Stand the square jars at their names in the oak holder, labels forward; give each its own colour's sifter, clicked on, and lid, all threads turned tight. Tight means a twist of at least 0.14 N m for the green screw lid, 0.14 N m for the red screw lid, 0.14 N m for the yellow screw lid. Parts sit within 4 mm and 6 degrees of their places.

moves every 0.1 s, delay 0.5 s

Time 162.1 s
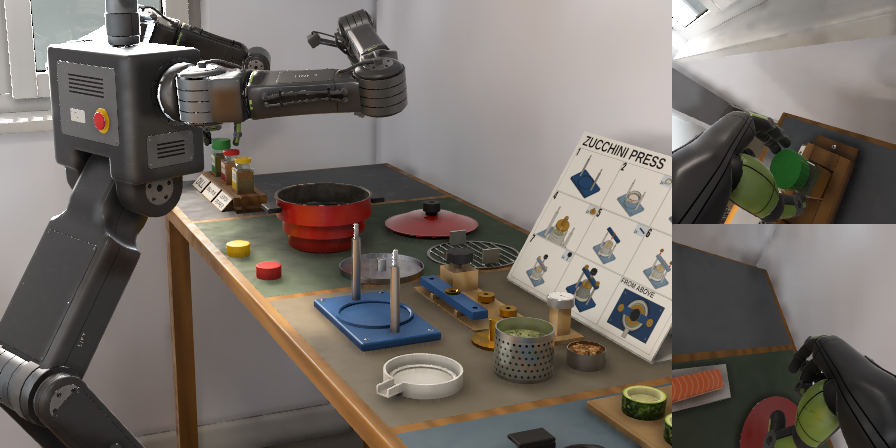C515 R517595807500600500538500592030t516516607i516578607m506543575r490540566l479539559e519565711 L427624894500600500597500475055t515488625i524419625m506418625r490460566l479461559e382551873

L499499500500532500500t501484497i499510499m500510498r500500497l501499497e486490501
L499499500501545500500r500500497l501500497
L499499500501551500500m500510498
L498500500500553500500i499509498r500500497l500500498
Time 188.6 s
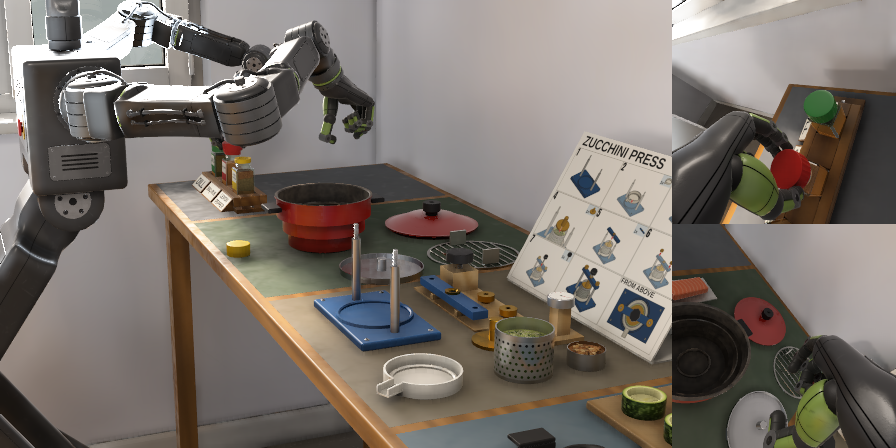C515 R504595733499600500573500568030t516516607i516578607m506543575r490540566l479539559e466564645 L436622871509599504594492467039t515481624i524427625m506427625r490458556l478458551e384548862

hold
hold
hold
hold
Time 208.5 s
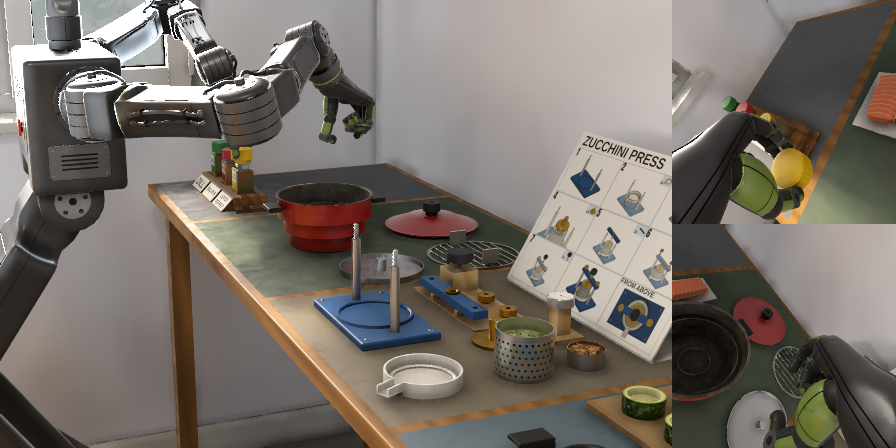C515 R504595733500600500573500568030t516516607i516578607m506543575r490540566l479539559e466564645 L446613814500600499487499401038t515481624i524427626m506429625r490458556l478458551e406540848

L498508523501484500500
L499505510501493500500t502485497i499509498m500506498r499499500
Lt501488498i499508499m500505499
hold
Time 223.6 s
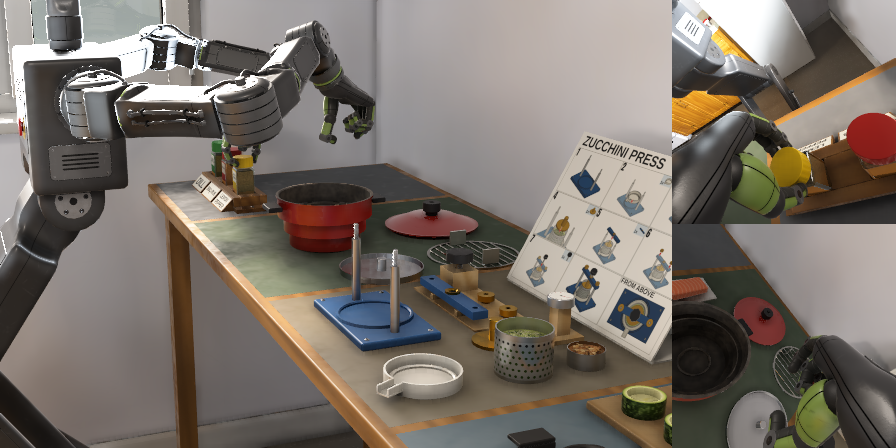C515 R504595733499600500573500568030t516516607i516578607m506543575r490540566l479539559e466564645 L445627848500600500584500554038t520480624i523426625m505428625r490457556l478459551e396562860

L498500502501509500500
hold
L498500501500503499500t501478494i499515497m500506498
Lt508481495i498517496m500508498
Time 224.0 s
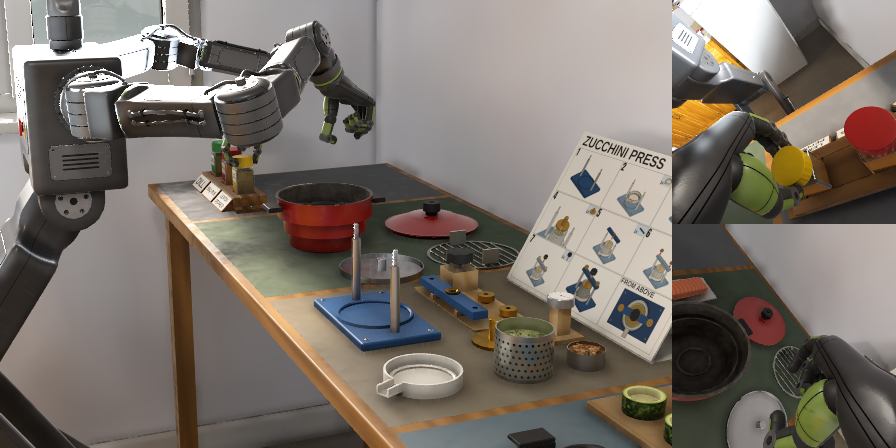C515 R504595733499600500573500568030t516516607i516578607m506543575r490540566l479539559e466564645 L445626847500600499588500548037t515479624i523425625m506429625r490457556l478459551e397562860

Lt510483496m500507499
Lt510484497i497516497m500505500
Lt507488498i498511498m500503499
L499500501500499500500t502496499i499504499m500501499
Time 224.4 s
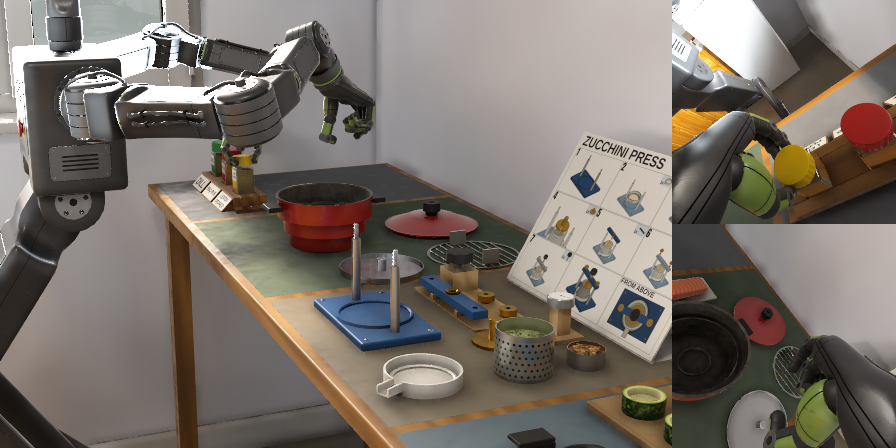C515 R504595733499600500573500568030t516516607i516578607m506543575r490540566l479539559e466564645 L445626848499600500591500541029t505473622i524427625m507432624r490457556l478459551e398561859

L499501502500498500500t499500500i500499500m500498500
L499501501500496499500t499503500i500497500m500496500
L499500501500492499500t500505500i500495500m500494500
L499500501500483500500t505514501i500489500m500485501r500502504l500501501
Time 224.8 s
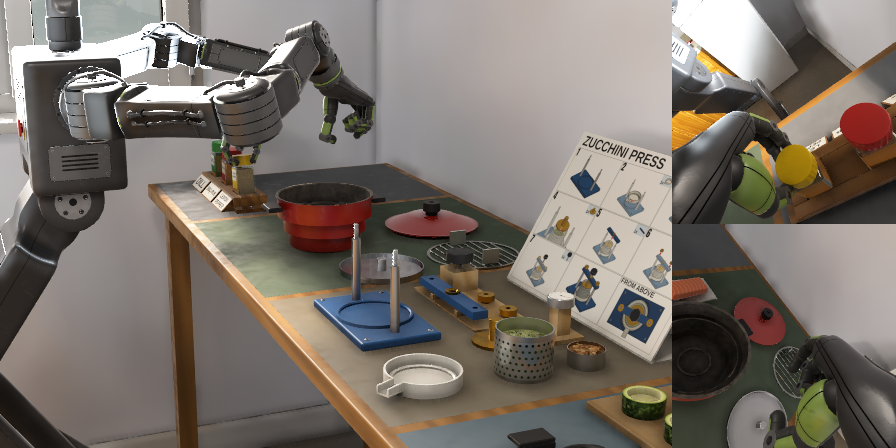C515 R504595733500600500573500568030t516516607i516578607m506543575r490540566l479539559e466564645 L445626848500600500592500540028t506473622i525428625m507434624r490457556l478459551e398561859

L499499500500474500500t508514502i500492500m500488501r500501504l501502505
L498499499500469500500t508509502i499496500m499492501r500502507l500501504
L498499499500470499500t505503501i499501500l500501503e485501508
L499499499499481499500r500500504l500500502
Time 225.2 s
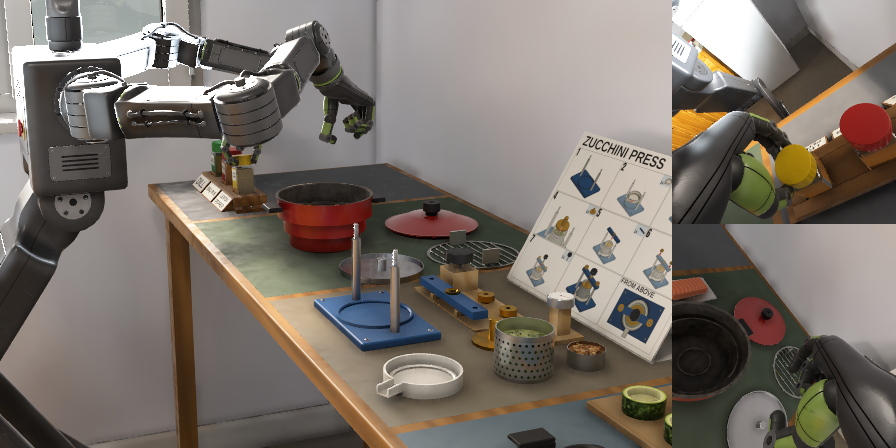C515 R504595733499600500573500568030t516516607i516578607m506543575r490540566l479539559e466564645 L445626848500600500591500542031t505475622i524425625m507432624r490457556l478459551e398561859

Lt501500500i500501500m500499500r500500502
L499499500500499500500t501500500r500500502l501500502
hold
L499499499t501494500i500506500m500506500r500500502l501501503
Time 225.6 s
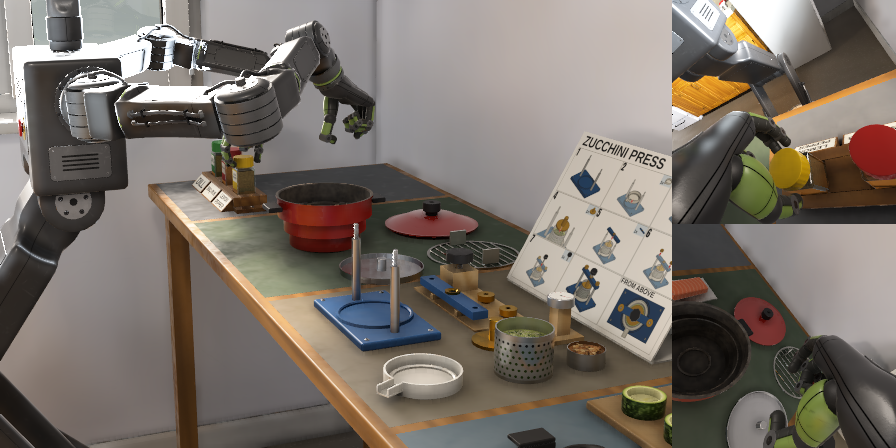C515 R504595733499600500573500568030t516516607i516578607m506543575r490540566l479539559e466564645 L445627848500600500572500570056t512489624i524416625m507419625r490459560l478460555e394563861

L499499499500501500500t500488500i500512500m500512500
L500499499500502500500t500488500m500512500
Lt500494499i500503499m500502499r500500499l500499500
L499499499500502500500t501486497i499505499m500504498r500500497l500500498
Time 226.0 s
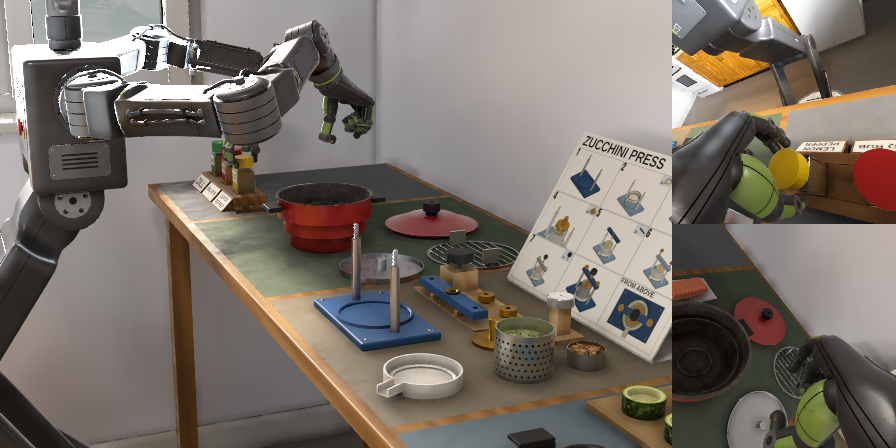C515 R504595733499600500573500568030t516516607i516578607m506543575r490540566l479539559e466564645 L445627848500600500559500581056t514489624i524418625m506418625r490459564l478460557e391562863

L499499499500507500500t502476494i499509498m500508497
L499499499500511500500t502476494i499511498m500511497r500500497l501500497
L499499499500513500500t502476494i499514497m499513496r500500497
L499499499500513500500i498515497m499514496l501499497
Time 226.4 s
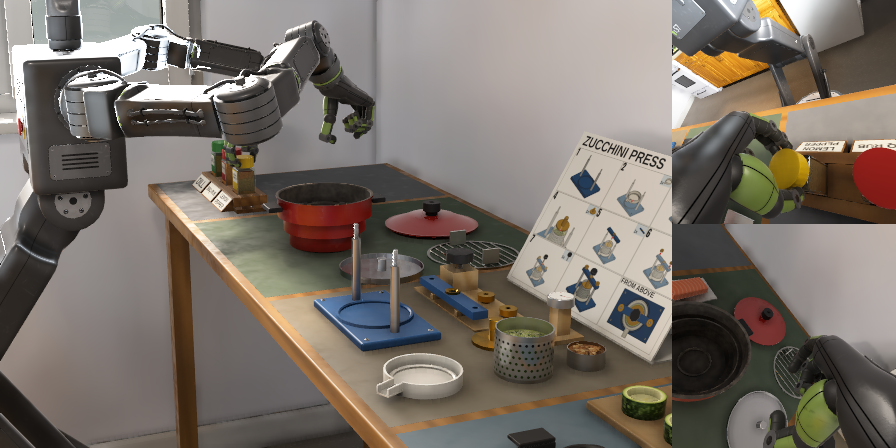C515 R504595733499600500573500568030t516516607i516578607m506543575r490540566l479539559e466564645 L445627848500600500560500580041t515482625i524426626m506426626r490459566l479461560e391562863

L499499499501509500500r500500497
Lt498475493m501511497l500500498
Lr499500497l500500498
hold
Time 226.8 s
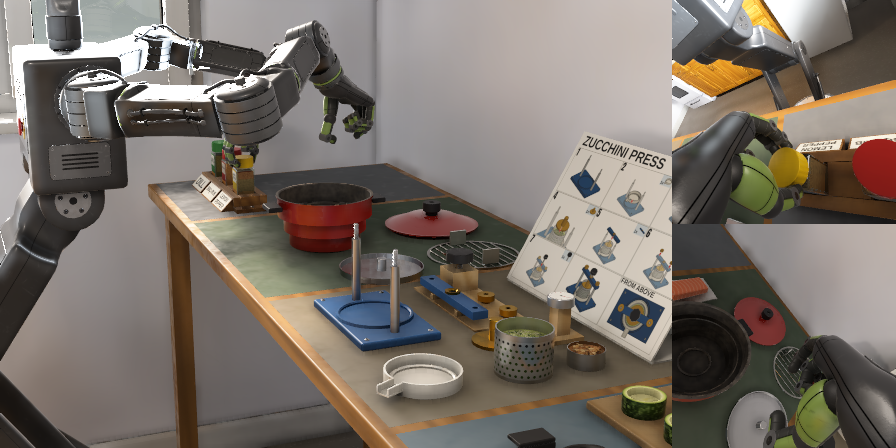C515 R504595733499600500573500568030t516516607i516578607m506543575r490540566l479539559e466564645 L445627848500600500567500574039t516479624i524425625m506425625r490459563l479461557e393563862

Lt495475493i499513497r500499497l500499498
L499499500500505500500
L499499500500508500500
L499499500500507500500t494475493r499499499l500499499
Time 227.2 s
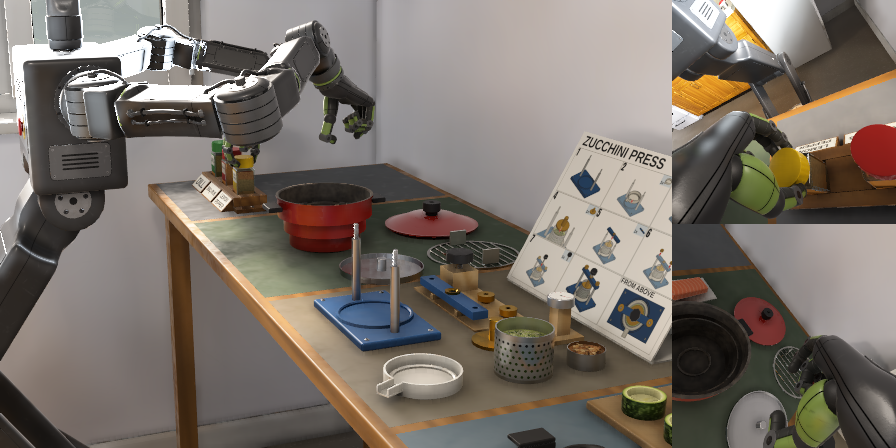C515 R504595733499600500573500568030t516516607i516578607m506543575r490540566l479539559e466564645 L445627848500600500576500565038t519480624i523426625m505428625r491459560l479460554e395563861

hold
hold
L498498501t493481495i500511498m501508498r500499499
L498497501t497494499i500504499m500503499r501500500
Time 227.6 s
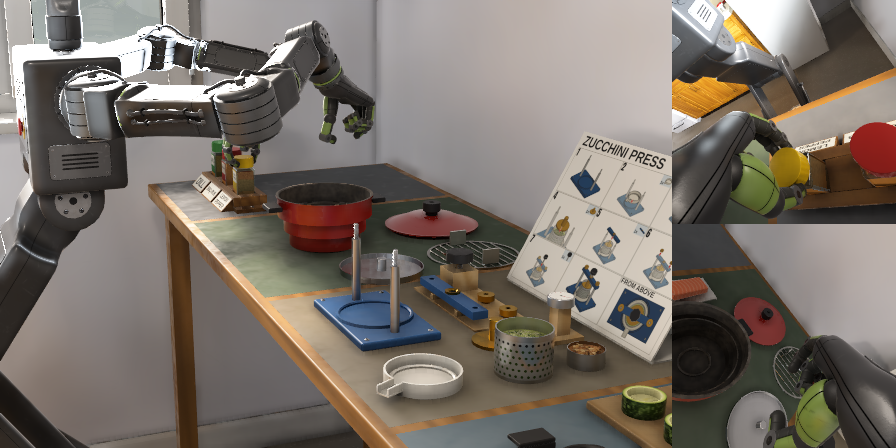C515 R504595733499600500573500568030t516516607i516578607m506543575r490540566l479539559e466564645 L445627848500600500578500563038t519479624i523426625m506427625r490459557l479460552e395562861

L498493500t500501500i500499500m500499500e500495499
L498487500t500503500i500497500m500497500r500501500e499493499
L497478498t500505500i500495500m500495500e499489499
L493471494t498515500i500484500m501485500r499501504l500502504
L486467486t497514500i500489500r500501504l500501503
L479467478t496509500m501491500r500498505l500500504
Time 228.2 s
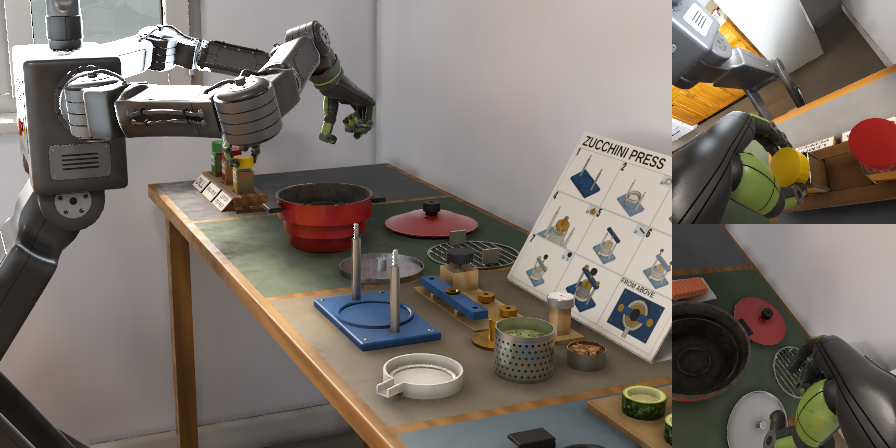C515 R504595733499600500573500568030t516516607i516578607m506543575r490540566l479539559e466564645 L445627848500600500580500560038t520479624i523425625m505427625r490458556l478459551e396563860

L473470473r500500505l501501504
L471475471500499500500l501501504e478490506
L477483477r500502504e483492504
L485491485r500500502l500500502e490495502
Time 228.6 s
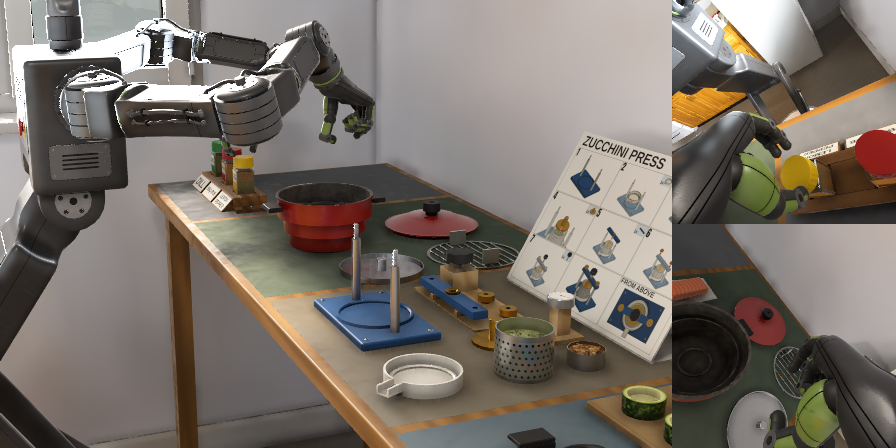C515 R504595733499600500573500568030t516516607i516578607m506543575r490540566l479539559e466564645 L444619847500600500581500559051t519486625i523419625m505420625r490459557l478459552e394558861

L493496492r500500502
hold
hold
hold
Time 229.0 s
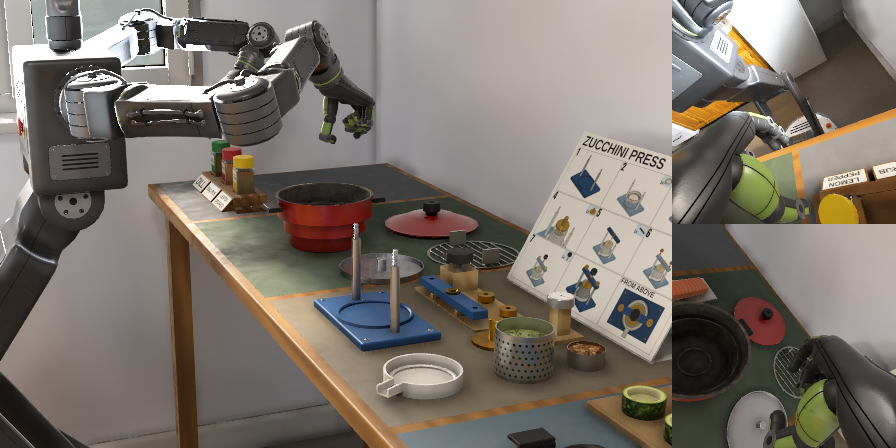C515 R504595733499600500573500568030t516516607i516578607m506543575r490540566l479539559e466564645 L434606836501600500580499560069t516495625i523412625m506411625r490459563l479461557e384553864

hold
hold
hold
hold
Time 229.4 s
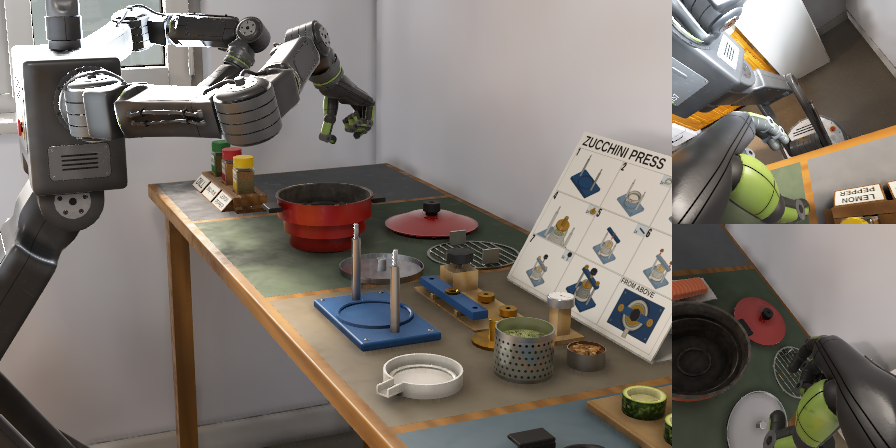C515 R504595733499600500573500568030t516516607i516578607m506543575r490540566l479539559e466564645 L430604832500600500580500560069t516495625i523412625m506411625r490460566l479461559e382552864

hold
hold
hold
hold
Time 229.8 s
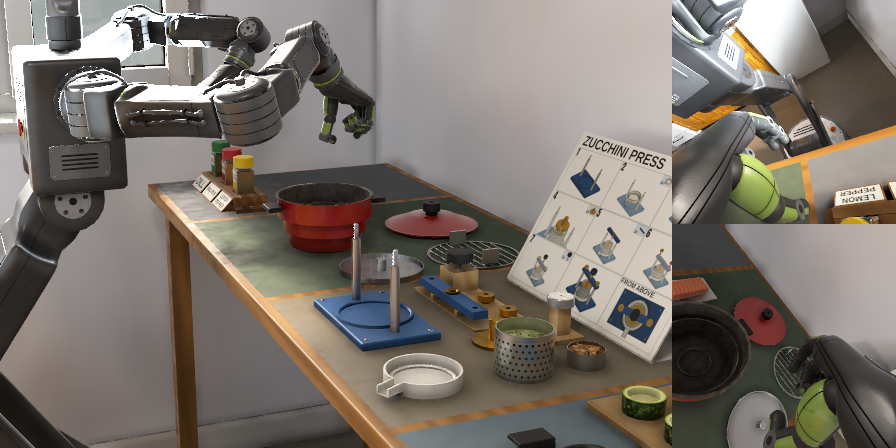C515 R504595733499600500573500568030t516516607i516578607m506543575r490540566l479539559e466564645 L430604832500600500580500560069t516495625i523412625m506411625r490460566l479461559e382552864

hold
hold
hold
hold
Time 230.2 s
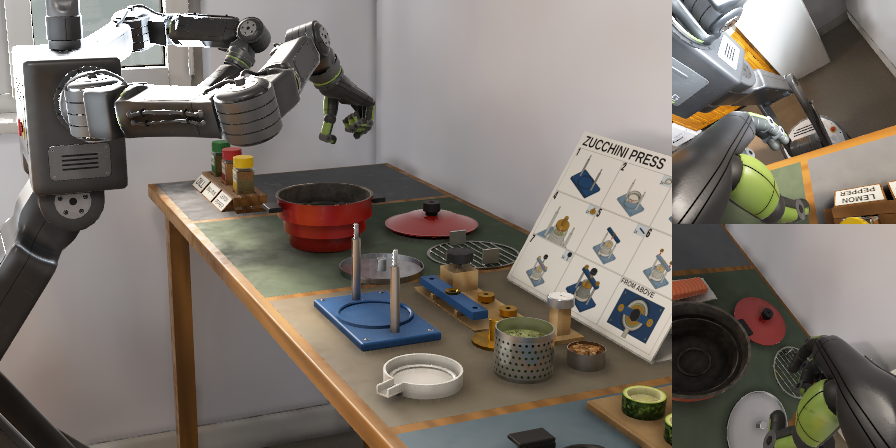C515 R504595733499600500573500568030t516516607i516578607m506543575r490540566l479539559e466564645 L430604832500600500580500560069t516495625i523412625m506411625r490460566l479461559e382552864

done
